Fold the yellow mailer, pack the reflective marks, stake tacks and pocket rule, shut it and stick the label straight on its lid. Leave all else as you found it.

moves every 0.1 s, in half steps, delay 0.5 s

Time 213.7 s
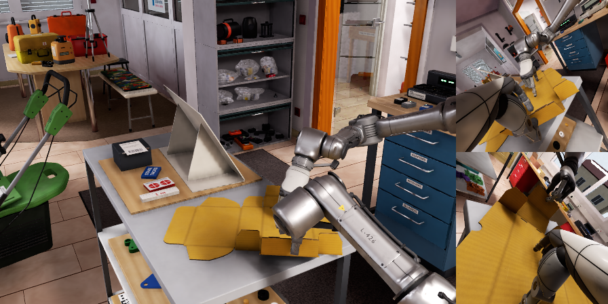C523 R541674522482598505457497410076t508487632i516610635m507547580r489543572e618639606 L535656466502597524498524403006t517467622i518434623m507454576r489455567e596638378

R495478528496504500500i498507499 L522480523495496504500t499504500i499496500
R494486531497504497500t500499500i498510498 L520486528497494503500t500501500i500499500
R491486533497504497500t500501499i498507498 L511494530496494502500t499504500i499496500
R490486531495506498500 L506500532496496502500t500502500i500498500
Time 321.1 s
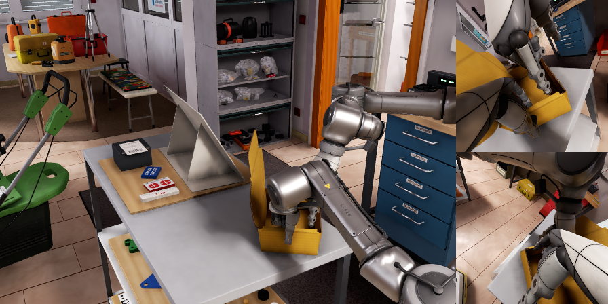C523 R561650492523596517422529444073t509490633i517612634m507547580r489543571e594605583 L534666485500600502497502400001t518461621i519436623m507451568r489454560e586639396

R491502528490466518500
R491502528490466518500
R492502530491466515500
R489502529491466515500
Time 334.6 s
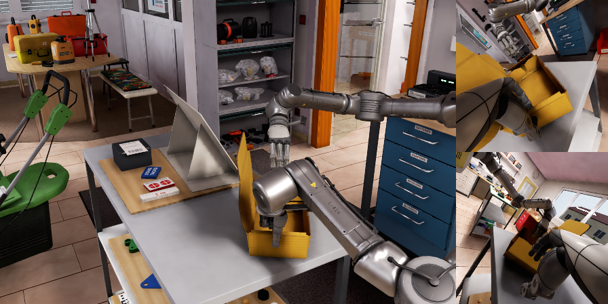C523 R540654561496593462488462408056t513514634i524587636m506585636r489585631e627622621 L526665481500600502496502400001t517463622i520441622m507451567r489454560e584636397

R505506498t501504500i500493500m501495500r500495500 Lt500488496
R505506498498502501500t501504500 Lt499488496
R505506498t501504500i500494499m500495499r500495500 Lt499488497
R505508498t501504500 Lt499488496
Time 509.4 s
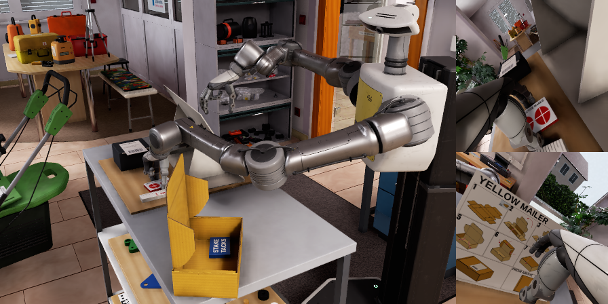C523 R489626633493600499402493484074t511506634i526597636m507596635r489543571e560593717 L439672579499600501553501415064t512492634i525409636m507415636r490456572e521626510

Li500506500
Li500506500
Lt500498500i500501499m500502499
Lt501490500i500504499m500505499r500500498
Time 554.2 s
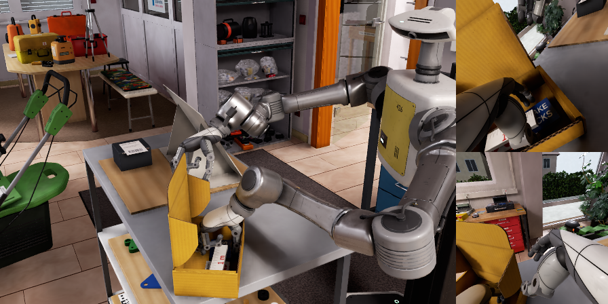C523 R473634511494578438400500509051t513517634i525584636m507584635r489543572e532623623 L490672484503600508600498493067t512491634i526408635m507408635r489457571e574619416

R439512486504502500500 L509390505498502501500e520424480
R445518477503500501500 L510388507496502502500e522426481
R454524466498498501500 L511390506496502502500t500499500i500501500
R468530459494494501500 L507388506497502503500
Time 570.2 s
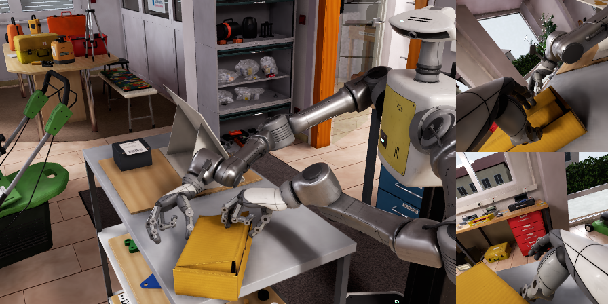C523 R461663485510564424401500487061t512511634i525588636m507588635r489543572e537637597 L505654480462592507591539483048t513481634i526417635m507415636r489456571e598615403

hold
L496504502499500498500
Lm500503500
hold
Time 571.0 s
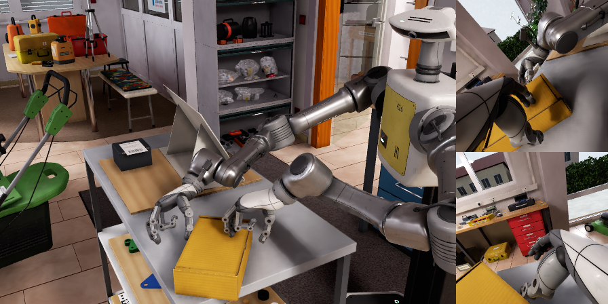C523 R461663485509564424401500487059t512513634i525588636m507588635r489543572e537637597 L509658479484599503597516483058t513486634i526412635m507410635r489456571e593608405

R511402534522506501500t500501500i500499500m500499500r500500499 L458486436517494490500i500498500m500497500
R532406532527506501500r500500499 L454498429520494491500t499504500i500496500m500496500e547454487
R546410529529504500500r500500501 L455502426520494491500t500502500i500498500m500498500
R553414531529502500500r500500501 L454502424518494492500t499505500i500495500m500495500
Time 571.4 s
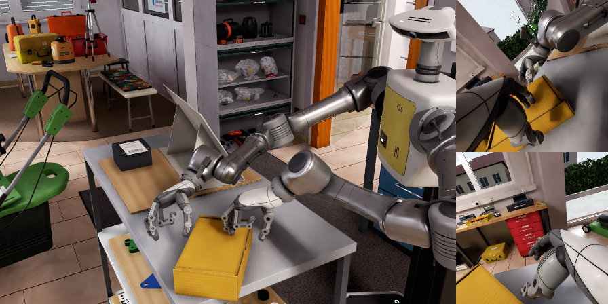C523 R459659487507567426401500490058t512514634i525588636m507588635r489543572e536634598 L508655478485599504597516483058t513486634i526412635m507413635r489456571e593605404

R555420539527498501500t500501500i500499500m500499500 L453504427518494492500t500502500i500498500m500498500
R552432556525492502500t500501500e493428523 L453502427518494492500t499505500i500495500m500495500
R547442573522484501500m500499500e494432540 L454508429518494492500t500502500i500498500m500498500
R543448584518480501500t500505500i500497500m500498500r500500499 L450524428515494493500t499505500i500495500m500495500
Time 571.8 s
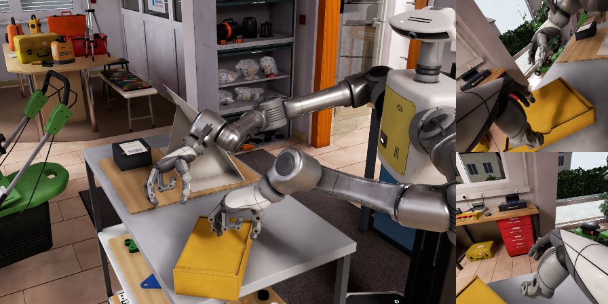C523 R460639494502578438400499497055t513516634i525586636m507587635r489543571e531620604 L501649466491598516599511487065t512489634i526409635m507409636r489456571e598596403

R542454587516478501500t500501500i500499500m500499500 L453546440510496493500
R540454587516478501500t500503500i500498500m500498500 L465566461
R540456587518478501500t500509499i500495499m500495499r500500498 L482578489e493526503
R542454587518478501500t500501500i500498500m500498500r500500501 L497560517e504516498
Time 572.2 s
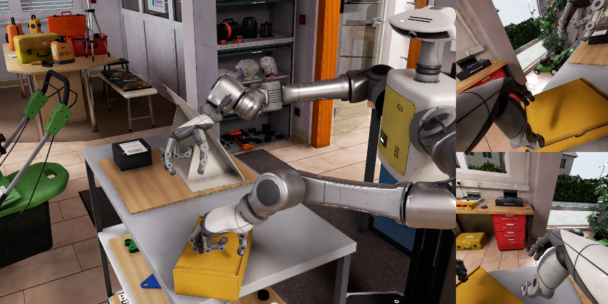C523 R472622503500589454400498496054t513515634i525586636m507586635r489543572e528606611 L492649449497595530600505492073t511493634i526404636m507404636r489456571e598593403

R542454588518478501500t500505500i500497500m500497500r500500501 L503532536498500501500
R543454590516478501500t500497500i500500501m500500501 L502516548498502501500
R542454588516480501500t500499500 L499506551
R540456587516480501500t500499500i500499500m500499500 L496504554500504500500
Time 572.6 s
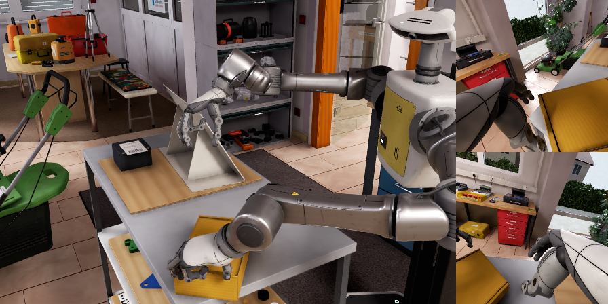C523 R481611521503594465402496482050t513518634i525584636m507585635r489544571e529598627 L483657437500592538600502495082t511498634i526400636m507400636r489456571e592599405

R533464573515482500500 L494506553
R515482542508488499500 L493506552500504500500
L495504551500504500500
L495504551500504500500t500500499
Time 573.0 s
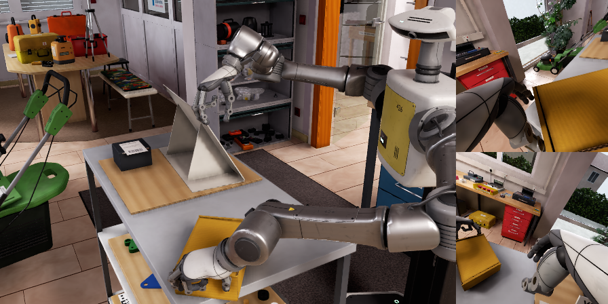C523 R491600540505597477406497467042t514523634i525581636m507581635r489543571e534590643 L483665442500593538600502495083t511499634i526400636m507400636r489456571e591602405

L495504553502504499500
L495504553502504499500
L496488539
L493454510e512466492
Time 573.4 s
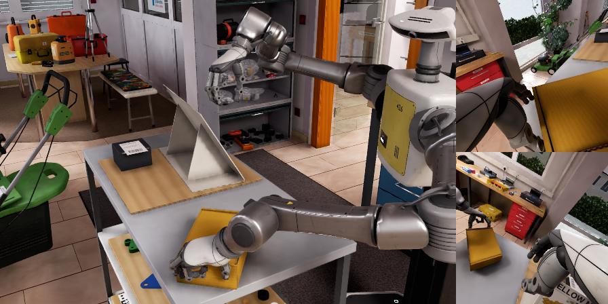C523 R498592554505599487410499456043t514521634i525580636m507581635r489544571e538584653 L482665452501593537600502492083t510499634i525400636m507400636r489456571e588604407

L493424490496502502500t500498501i500502500m500502500
L498418501492504506500t500493501
L505430522488508512500t501485501i500505501m500506500r500500498
L509452535483510516500t500498500i500501500m500502500r500501500
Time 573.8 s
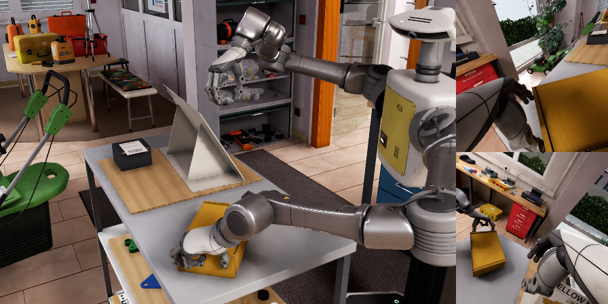C523 R498593554506599487410500456042t514521634i525580636m507581635r489544571e539584653 L481665462502593538599502489083t511499633i525400636m507400636r489456571e584607408

L511470539481510517500t500499500i500504500m500504500
L509480540483510516500i500502499r500500501
L509484540483510516500t500497500i500503500m500505500
L509484540483510516500i500504500
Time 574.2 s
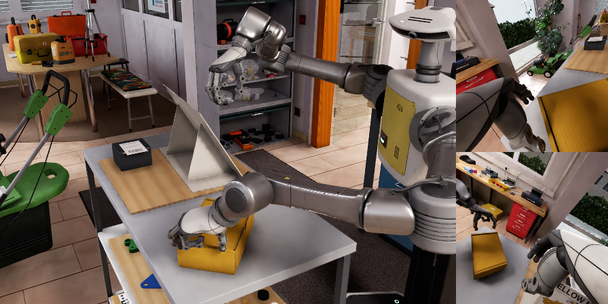C523 R498593554506599487410500456042t514521634i525580636m507581635r489544571e539584653 L481651463501594535599504487080t511497634i525401636m507401636r489456571e584600408

L511484539483510516500t500490499i500505500m500506499r500500499
L511482539483512516500t500501500i500500499m500501500r500500501
L509486533484510514500t500500499i500501500m500502500r500500501
L502494519t500501500i500502500r500500501
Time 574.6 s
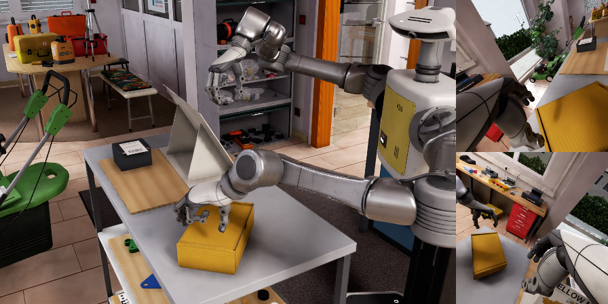C523 R498593554506599487410500456042t514521634i525580636m507581635r489544571e539584653 L483642469491597523597514479071t512492634i525405636m507405636r489457571e585598408

hold
hold
hold
hold
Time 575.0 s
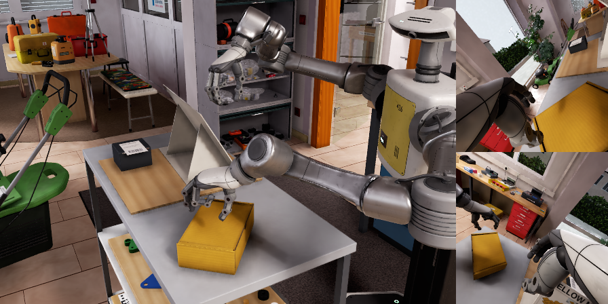C523 R498593554506599487410500456042t514521634i525580636m507581635r489544571e539584653 L485638477480597512592523470059t513485634i525409635m507411635r489457571e584598408

hold
R498502505 L499502503
L501502502
hold
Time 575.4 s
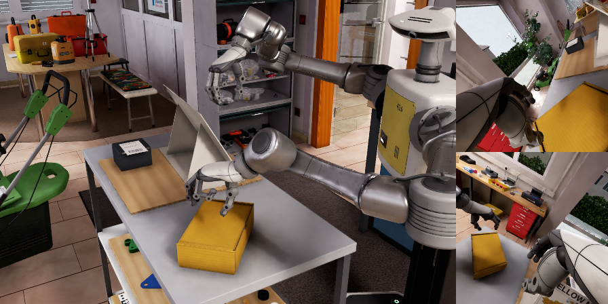C523 R498593554506599487410500456042t514521634i525580636m507581635r489544571e539584653 L486637479477597509591525467059t512487634i525411635m507411636r489457572e584599409

R497502503
hold
B501499500
B504494496
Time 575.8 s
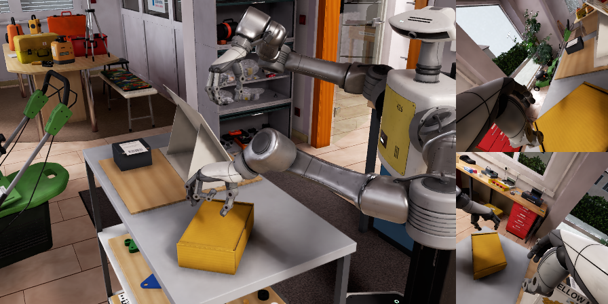C523 R498593554506599487410500456042t514521634i525580636m507581635r489544571e539584653 L486637479477597509591525467059t512487634i525411635m507411636r489457572e584599409

B511482489
B519468481
B526457476
B528453474
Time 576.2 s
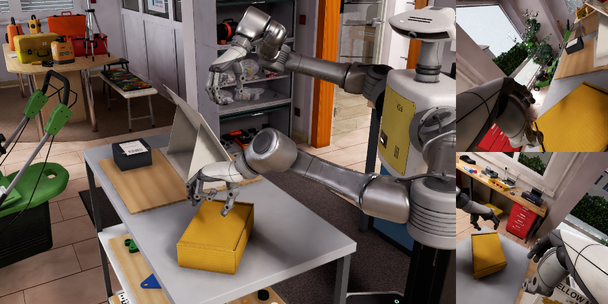C523 R498592554506599487410500456042t514521634i525580636m507581635r489544571e539584653 L486637478477597509591525467059t512487634i525411635m507411636r489457572e584599408

B526457474
B519467477
B509482483
hold
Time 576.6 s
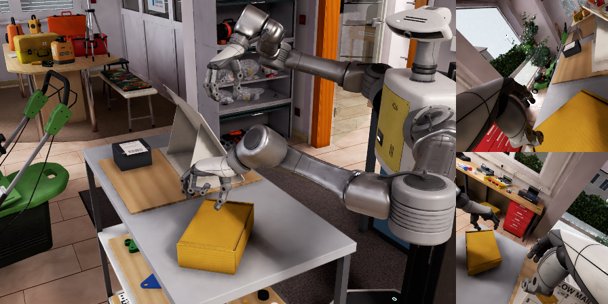C523 R495592565505599488409500459042t514521634i525580636m507581635r489544571e539584664 L480637490477597511590525464059t512487634i525411635m507411636r489457572e574599418

hold
hold
hold
hold
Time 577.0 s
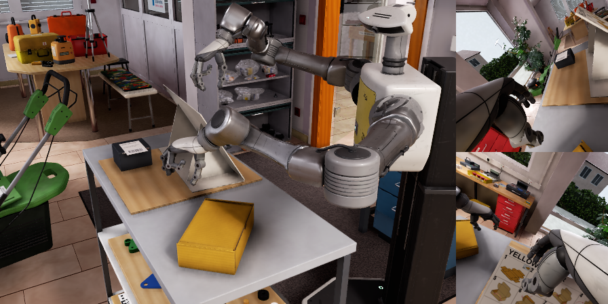C523 R484593597505599486406500465042t514521634i525580636m507581635r489544571e535584689 L464637523478597511587524457059t513487634i525411635m507411636r489457572e554599441

hold
L497502503
hold
hold
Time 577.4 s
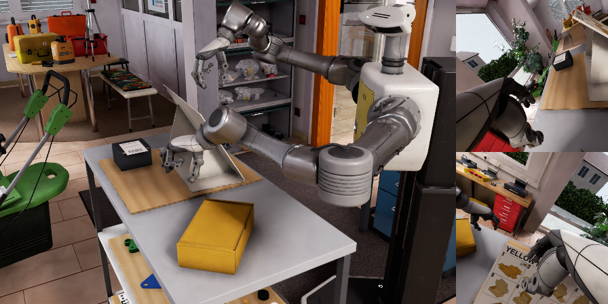C523 R486592597504599487406499467042t514521634i525580636m507581635r489544571e537584691 L464637524478597512586525456059t513487634i525411635m507411636r489457572e553598443

hold
L474504540497506493500t500499500i500501500m500502500
L453506574495512485500t500495500i500502500r500500499
L444512585490516478500t501483498i500508499m500508498r500500497
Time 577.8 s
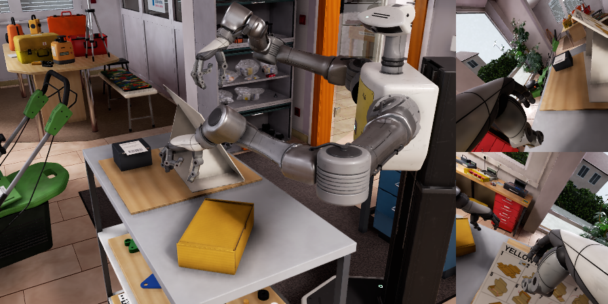C523 R485592599504599486406500467042t514521634i525580636m507581635r489544571e537584692 L464637525478597512586525456059t513487634i525411635m507411636r489457572e552599444

L449520576488518475500t500498500i500503500m500503500r500500499
L455520569485518472500t500499500m500501500
L457520566483518473500t500496500i500503500m500503500r500500499
L455522571482520475500t500501500i500501500m500501500r500500501
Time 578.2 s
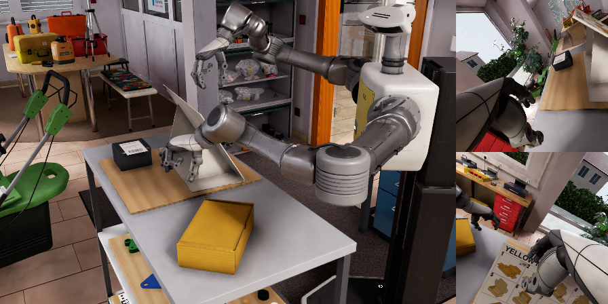C523 R485592598504599487406499467042t514521634i525580636m507581635r489544571e537584692 L463637527480597512586523455059t513486634i525411635m507412636r489457572e549599446

L452526577482522480500t500498500i500504500m500504500
L449526585491522491500t499500500i500501500m500501500
L449524587502522504500t501489499i500505500m500505499r500500499
L454520574514520516500t500501500i500501500m500501500r500500501
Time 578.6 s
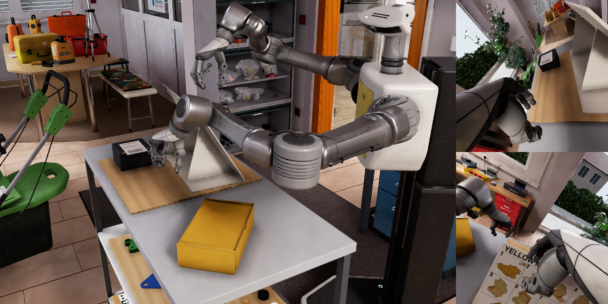C523 R485592599504599487406500467042t514521634i525580636m507581635r489544571e537584692 L453640543500600505582502443047t514480634i525416635m507416635r489457570e530598464

L463514559522516523500t500499500i500503500m500504500e503528492
L471512546528512527500t500499500m500501500r500500501
L474514538529508526500t501487498i500506499m500505499r500500497
L476514533531508525500t500501500i500500501m500500501r500500499
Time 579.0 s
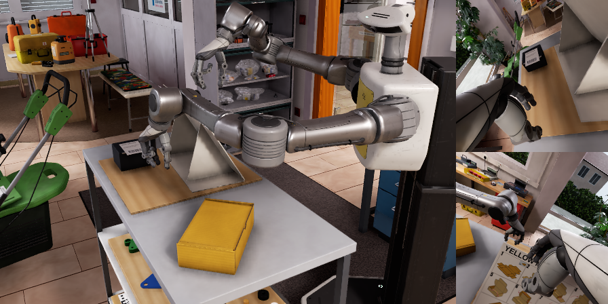C523 R485592599504599487406500467042t514521634i525580636m507581635r489544571e537584692 L444645559515599493571484431042t514478634i525419635m507419635r489457571e516598488

L477514532531508525500t500502501i500502501m500503501
L479516531531508525500t499502500i500500501m500500501
L481516531530508523500t501489498i500506498m500505498r500500499
L478516530532508523500t500499501i500504500m500502500r500500501
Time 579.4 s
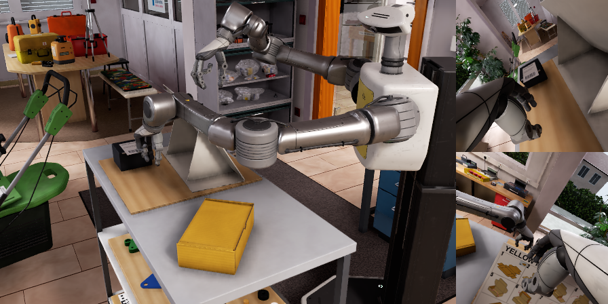C523 R485592598504599487406500467042t514521634i525580636m507581635r489544571e537584691 L436647572502600505562503422036t515474634i525422635m507423635r489457572e514604495

L477518532532508523500t500499500i500504499m500502499
L476520533531508521500t500491498i499508499m500507499r500500498
L474522538531510519500t500501500i500501500m500501500r500500501
L463524554528508518500t500499500i500501500r500500499
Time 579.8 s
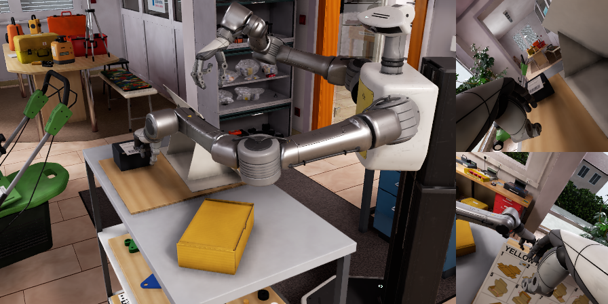C523 R485592599504599487406500467042t514521634i525580636m507581635r489544571e537584692 L431649580485595526554530421031t515472634i525424636m507425635r489457571e515614493

L460526567523504516500t499507502i501497501m500498501r500500502
L471518548513500509500m500500501
L487510519
hold
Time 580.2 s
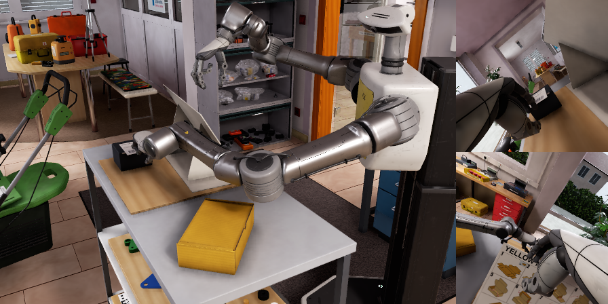C523 R485592599504599487406500467042t514521634i525580636m507581635r489544571e537584692 L426652588473583548542555428021t516467633i525430635m507429634r489457571e517626496

L498504501500500500500
L494504505t500499500
L480504529i500501500m500501500
L469504547t500498500m500502500
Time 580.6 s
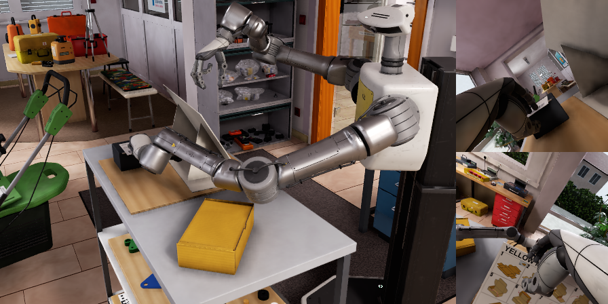C523 R485592599504599487406500467042t514521634i525580636m507581635r489544571e537584692 L420655600468571562533570437022t515468634i526430635m507429635r489457571e517637512

L471504546t500498500
L478504530t501493499i499503500m500503499r500500498
L486504513t500500499i499500500m500501500r500500499
Lt500496499i500502499m500502499
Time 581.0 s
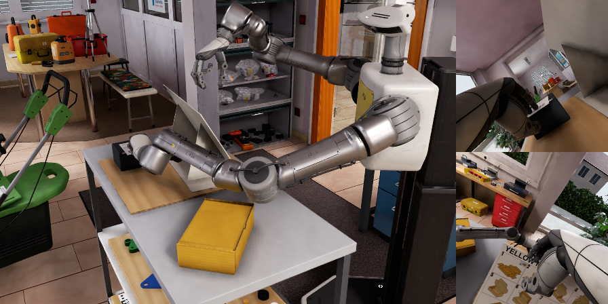C523 R485592598504599487406500467042t514521634i525580636m507581635r489544571e537584691 L420655599467571563533571437023t515469634i526430635m507430635r489457572e517637513

Lt500502501i501500500m500500501r500500501
Li501501500m500501500
Lt500499501i500503501m500504501
Lt501496500i500504500m500505500
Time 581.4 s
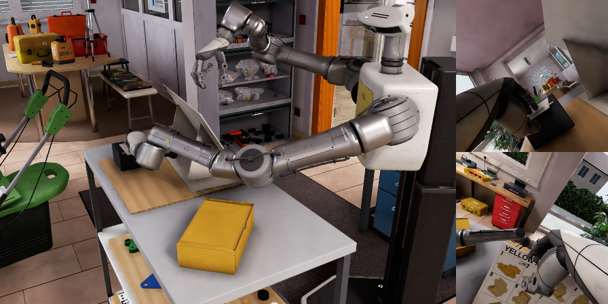C523 R485592599504599486406500467042t514521634i525580636m507581635r489544571e537584691 L415655608468571563533571437018t516466634i526431635m507432635r489457571e515633526

Lt501495500i500505500m500505500
Lt501495500i500506500m500506500
Lt501496500m500506500
Lt500500499i500505500m500501500
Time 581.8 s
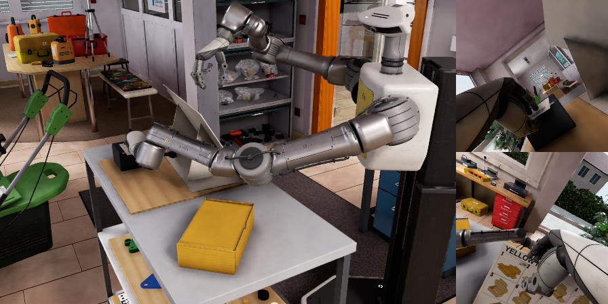C523 R485592598504599487406500467042t514521634i525580636m507581635r489544571e537584691 L415655608467571563533571437017t516465634i526432635m507433635r489457571e515632527

Lt500498500i500504500m500503499
Lt501493498i499502499m500505497r500500499
Lt501488497i499503498m499507497r500500497
Lt502485495i499504497m499508496
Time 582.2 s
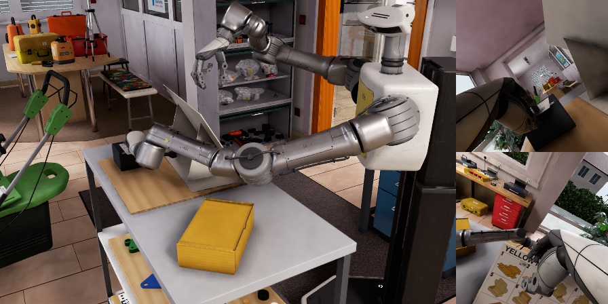C523 R485592599504599487406500467042t514521634i525580636m507581635r489544571e537584691 L415655608467571563533571437007t517462635i526438636m507438636r489457571e515632527

L493504503t501488496i499504498m499507497r500500497
L494502505t501492497i499503499m500506497r500500497
L494492505t501493498r500500497
L494478505t500492498i499505499m499507497r500500497
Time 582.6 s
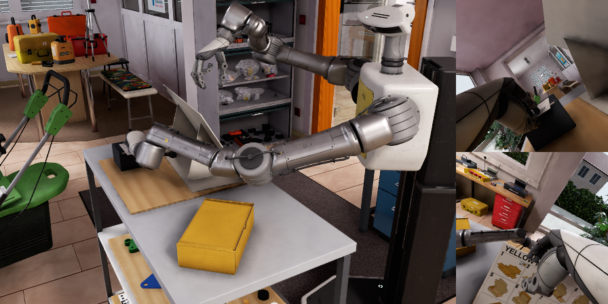C523 R485592599504599487406500467042t514521634i525580636m507581635r489544571e537584691 L415655608467571563533571437006t516462635i526442636m507439636r489457571e515632527

L498462496497500499500t500492498i499505498r500499497e495484445
L505448487495500498500t500492498i499506498r500499497
L509434476491500495500t500493498
L511430475488502492500t500493497r500499498
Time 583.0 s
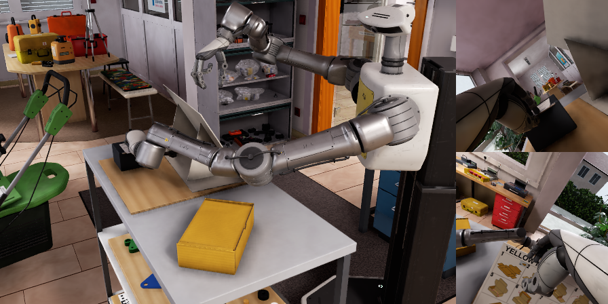C523 R485592599504599487406500467042t514521634i525580636m507581635r489544571e537584691 L415654608467571563533571438002t517458634i526441635m507439636r489457567e515632526

L506456484t499493498r500499498
L499486498497500497500t499493498
Lt499493498r500499499
Lt499493497
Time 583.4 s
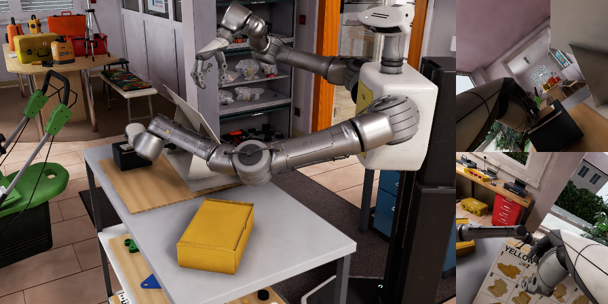C523 R485592599504599486406500467042t514521634i525580636m507581635r489544571e537584691 L416646606467572561533569436000t518455633i525443635m506443635r489456563e513628521

L496504502t499492497i498506498m500504499
Lt499492498
L507500481497498499500t499492498
L528496446492492497500t499492497
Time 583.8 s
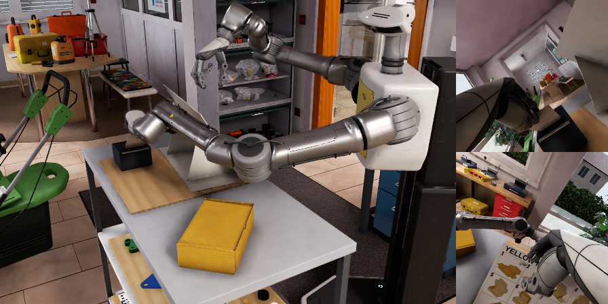C523 R485592599504599487406499467042t514521634i525580636m507581635r489544571e537584692 L418636602470577557536564432000t518455634i526443635m506443635r489455561e512621514

L548494417490488493500t499491497i499507498m500505498e530474350
L557496408490486492500t499491497
L557496413490486492500t498491497
L556494415490486492500t498491496m500504498
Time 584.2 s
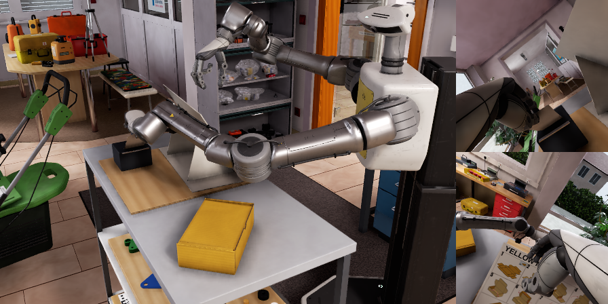C523 R485592599504599487406500467042t514521634i525580636m507581635r489544571e537584691 L418636602470577557536564432000t518456634i525443635m506443635r489454561e512621513

L555494413492486493500t498490496
L557494413493484494500t498490496
R488504479500498500500m500499500 L557494413497482497500t498490497
R471504441503496501500 L559494412500480500500t498490497
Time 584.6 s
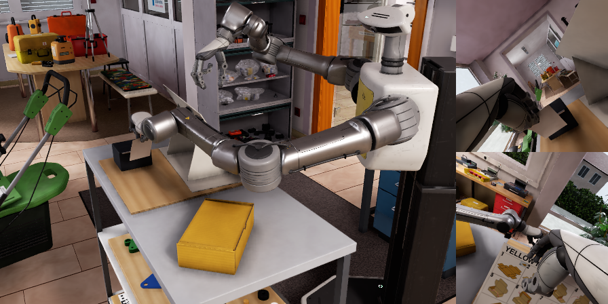C523 R485592598504599487406500467042t514521634i525580636m507581635r489544571e537584691 L427635586468581549543558431000t517456634i525443635m507443636r489454561e517616491

R458504412503492503500t500501500i500499500 L559494412503478503500t498490497
R453506401503492503500 L558494410504476505500t498490496
R453506403503492503500t500502500i500498500m500499500 L560494414504476505500t498490496i499506497
R454504404502492504500t500501500i500499500 L560492415502476504500t498490496
